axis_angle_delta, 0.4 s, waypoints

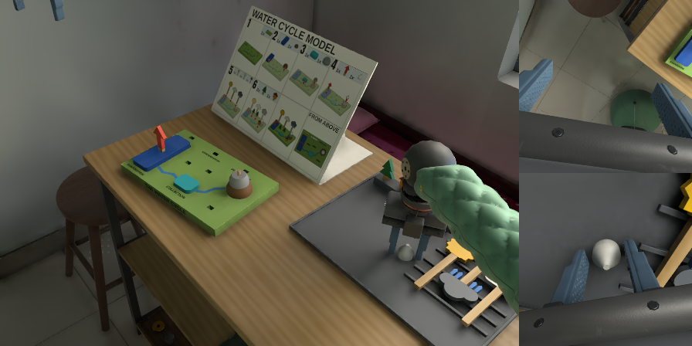R 872 -360 22, 0 0 -100, 15 -99 0, 40. L 875 522 337, 0 0 -100, 0 -100 0, 110. Camera 123 -431 776, 69 36 -63, 47 -88 0

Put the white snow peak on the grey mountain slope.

right position: 0.0 0.0 0.0; gripper: 2.0
left position: 0.0 0.0 0.0; rotation: -0.82 0.20 -0.54 0.1
